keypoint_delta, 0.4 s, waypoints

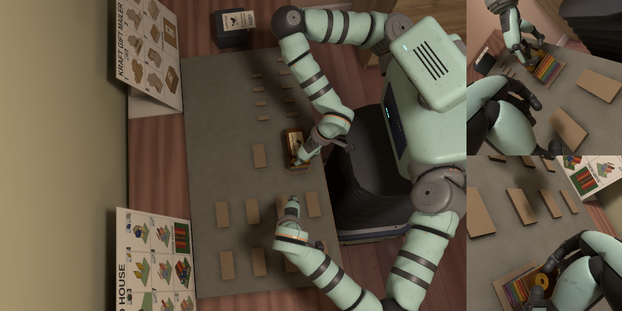R 172 1171 425, 8 100 5, -87 10 -48, 11, tips 14 23 91, 14 55 92, 6 37 53. L 112 1135 240, 0 100 0, -10 0 -100, 26, tips 13 -13 91, 13 -67 92, 5 -37 63. Base. Camera 1248, -4 93 35, 100 5 0

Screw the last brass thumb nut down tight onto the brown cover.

R505492499475500527503501490t499496500i499505499m500499508 L501500504501499509498499489t501495499i501510499m500500501 B500500500
